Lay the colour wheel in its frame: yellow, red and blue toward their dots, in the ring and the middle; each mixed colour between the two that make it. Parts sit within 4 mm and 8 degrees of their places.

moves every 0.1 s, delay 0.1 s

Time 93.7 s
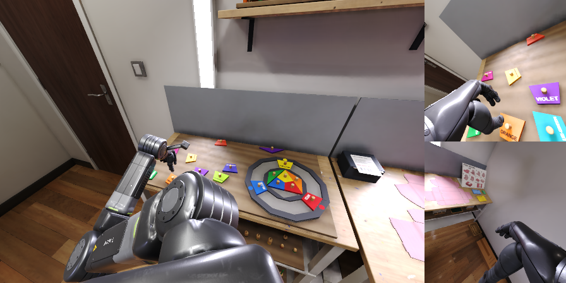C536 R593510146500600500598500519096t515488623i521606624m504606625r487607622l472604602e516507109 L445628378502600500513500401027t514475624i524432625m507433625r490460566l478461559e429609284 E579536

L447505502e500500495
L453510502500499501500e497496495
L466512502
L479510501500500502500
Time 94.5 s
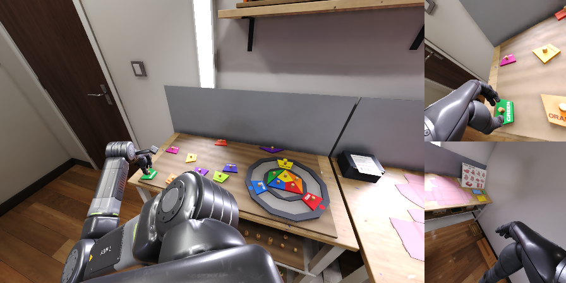C536 R593510146500600500598500519096t515488623i521606624m504606625r487607622l472604602e516507109 L420633379500600500515500401027t514475624i524432625m507433625r490460566l478461559e429609282 E579536

hold
Lt501499500
L501504501t501494500i500505500m500505500
L501511501
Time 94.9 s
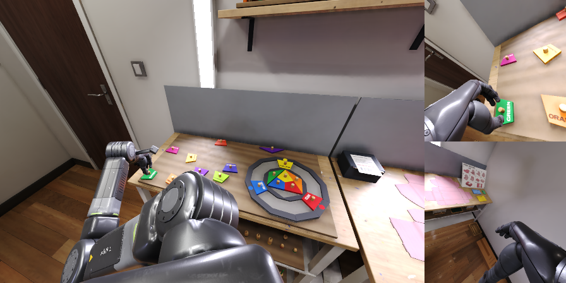C536 R593510146500600500598500519096t515488623i521606624m504606625r487607622l472604602e516507109 L420634379500600500516500401024t515473624i524433625m507434625r490460566l478461559e429609282 E579536

L501513501t500495500m500505500
L501510501t500496500i499505500m500505500
L501505501t500496500m500505500
Lt500496500i500505500m500505500
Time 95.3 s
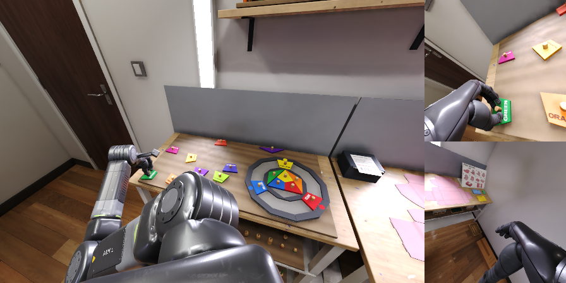C536 R593510146500600500598500519096t515488623i521606624m504606625r487607622l472604602e516507109 L420638380500600500516500401011t515467625i524440625m507441625r490460566l478461559e430611281 E579536

Lt500495500i500505500m500505500
L501499500t499495500i500505500m500505500
Lt499500500i500505500m500501500
hold
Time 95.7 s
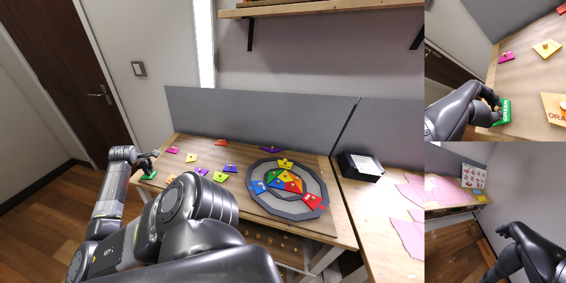C536 R593510146500600500598500519096t515488623i521606624m504606625r487607622l472604602e516507109 L420638380500600500516500401005t515465625i524444626m507444626r490460566l478461559e430611282 E579536

L501496500t500494498i500501499m499503498l501500499
L501490500r500500498l501500498
L504481501500501500500
L510474501m500503499r500500498e501501509
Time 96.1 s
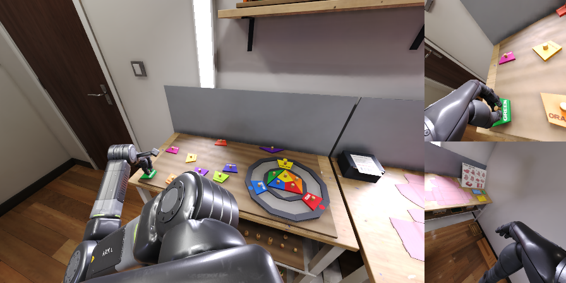C536 R593510146500600500598500519096t515488623i521606624m504606625r487607622l472604602e516507109 L420635380500600500515500401004t515464625i524444625m506444626r490460564l479461558e429609282 E579536

L521473501500503501500l500500499e506507512
L534479502500504501500t500496499i499502500r500500499
L546487503500505501500
L554495503500506501500
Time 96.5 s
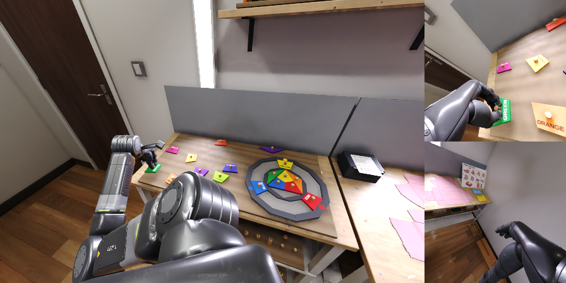C536 R593510146500600500598500519096t515488623i521606624m504606625r487607622l472604602e517507109 L432626380499600501511501401004t515464625i524444626m506444626r490460563l479461557e431612286 E579536

L559499502500507502500
L560500503501507502500
L559499503501507501500
L559500503500507501500
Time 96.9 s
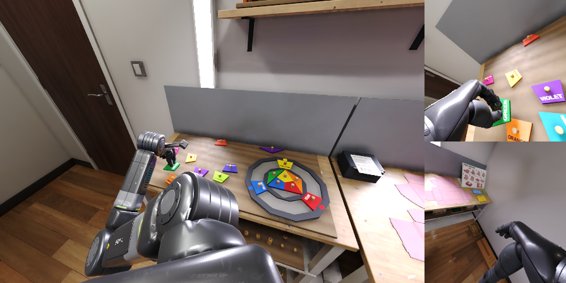C536 R593510146500600500598500519096t515488623i521606624m504606625r487607622l472604602e516507109 L455626381497600502501502400004t515464625i524445626m506444626r490460563l479461557e435615291 E579536

L559499503500507501500
L559499503501507501500e507502524
L559499503501507501500
L559500502501507501500
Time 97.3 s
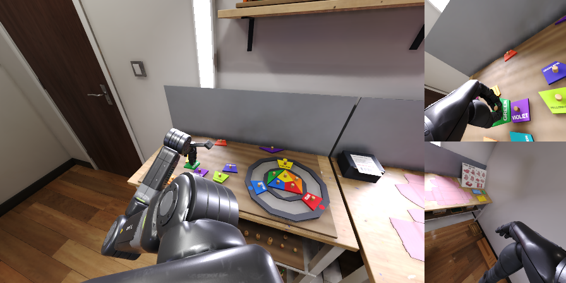C536 R593510146500600500598500519096t515488623i521606624m504606625r487607622l472604602e516507109 L478626382495600503491503400004t515464625i524445626m506444626r490460563l479461557e438616302 E579536

L559499503501507501500
L560499503501508501500
L559499503501507501500
L559500502501507501500
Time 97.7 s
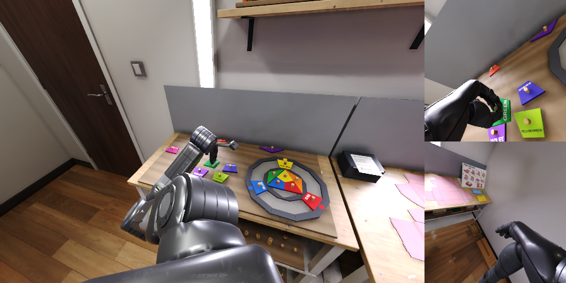C536 R593509146500600500598500519096t515488623i521606624m504606625r487607622l472604602e516507109 L502626383494600505481504402004t515464625i524445626m506444626r490460563l479461557e447617315 E579536

L558500502501507501500e525496535
L559499503501507501500e527493536
L560499503501507501500
L559499502501507501500
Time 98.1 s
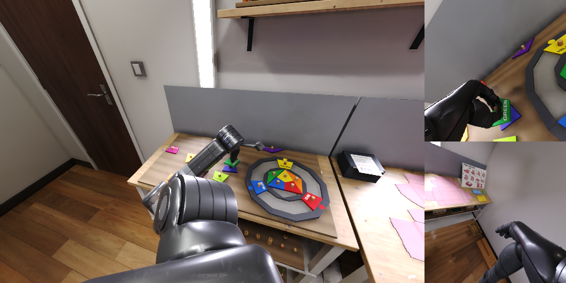C536 R593510146500600500598500519096t515488623i521606624m504606625r487607622l472604602e516507108 L525626384492599507472505404004t515464625i524445626m506444626r490460563l479461557e458615330 E579536

L555501502501507500500
L550503502501506500500
L537508501501505500500
L523514500e509499506
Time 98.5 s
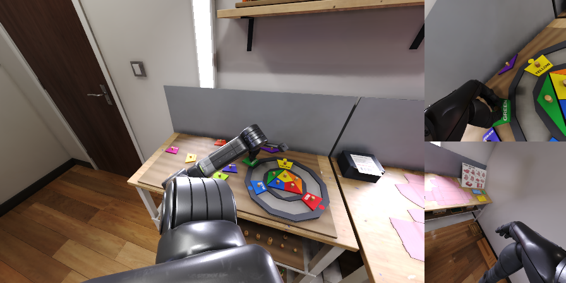C536 R592510146500600500598500519096t515488623i521606624m504606625r487607622l472604602e515508108 L544627385492599509464506407004t515464625i524445626m506444626r490460563l479461557e470613339 E579536

L510514500e501501500
L503507500
hold
hold
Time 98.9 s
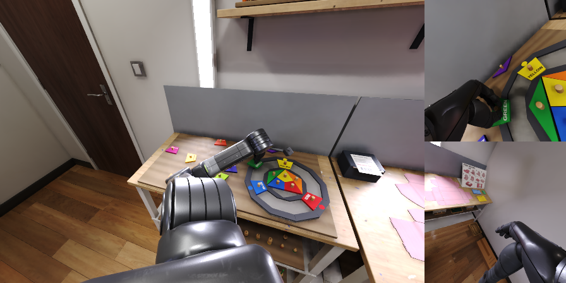C536 R592509146500600500598500519096t515488623i521606624m504606625r487607622l472604602e515508108 L547631385492599509463506407004t515464625i524445626m506444626r490460563l479461557e470613339 E579536

hold
L509500494500502500500
L517500489501503500500
L519500487501504500500
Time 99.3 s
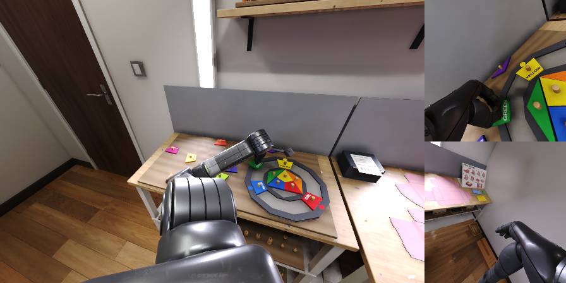C536 R592509146500600500598500519096t515488623i521606624m504606625r487607622l472604602e516507108 L550631383492599510461506408004t515464625i524445626m506444626r490460563l479461557e472613340 E579536

L514500490
L508502494500502500500
L504503498
L501506500
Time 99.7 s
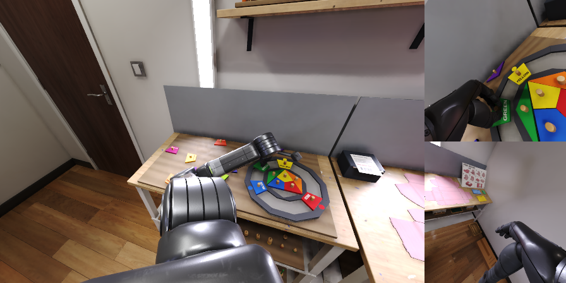C536 R592509146500600500598500519096t515488623i521606624m504606625r487607622l472604602e515507108 L553632380493599511459507409004t515464625i524445626m506444626r490460563l479461557e474613340 E579536

L501507500
L502505498
L503502497499500500500
L501502500495500496500
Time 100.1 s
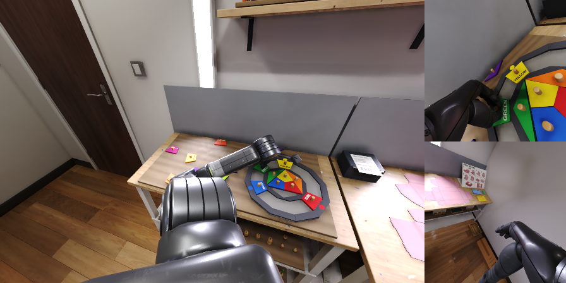C536 R592509146500600500598500519096t515488623i521606624m504606625r487607622l472604602e515507108 L554634380493599510459507409004t515464625i524445626m506444626r490460563l479461557e474614339 E579536

L499504502491500492500
L499504502492500493500
hold
L502500500499500500500
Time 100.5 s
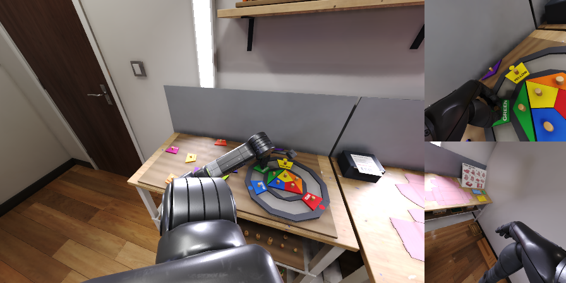C536 R592509146500600500598500519096t515488623i521606624m504606625r487607622l472604602e516507108 L554635380500600502459502409004t515464625i524445626m506444626r490460563l479461557e473616337 E579536

hold
hold
Le494492506
Le487479515
